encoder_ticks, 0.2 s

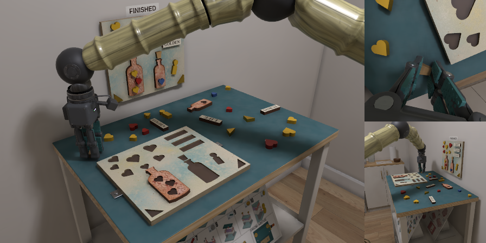R joints 118 -14 47 60 -37 -69 11, 823 274 27, 0 0 -100, -65 76 0, 21. Torso joints 462. Base. Camera 157 582 477, 63 -62 -47, -71 -70 -2
3396,1891,2578,2728,1629,1265,2173,21,462,0,0,2048

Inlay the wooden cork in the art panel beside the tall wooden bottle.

3411,1893,2580,2732,1632,1258,2168,11,462,0,0,2048
